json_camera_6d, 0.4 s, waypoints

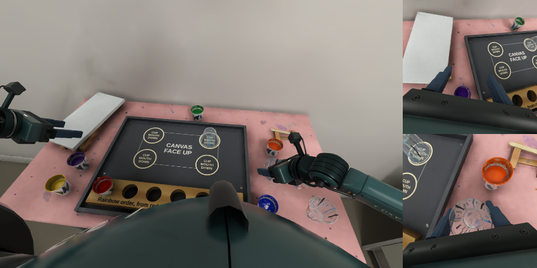R 232 112 589, -23 15 96, 91 -32 27, 68. L -403 -15 530, 33 7 94, 87 36 -33, 77. Base. Head 6 50. Camera 554, 0 -64 -77
{"right": {"position": [0.232, 0.112, 0.589], "rotation": [-0.345, -0.936, 0.065, 0.910, -0.316, 0.268], "gripper": 0.068}, "left": {"position": [-0.403, -0.015, 0.530], "rotation": [0.365, -0.929, -0.064, 0.869, 0.364, -0.334], "gripper": 0.077}, "base": [0.000, 0.000, 0.000], "head": [0.106, 0.872]}

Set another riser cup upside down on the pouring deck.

{"right": {"position": [0.219, 0.078, 0.551], "rotation": [-0.213, -0.967, 0.139, 0.931, -0.157, 0.330], "gripper": 0.067}, "left": {"position": [-0.306, -0.027, 0.507], "rotation": [0.205, -0.968, -0.143, 0.805, 0.250, -0.538], "gripper": 0.077}, "base": [0.000, 0.000, 0.000], "head": [0.104, 0.871]}
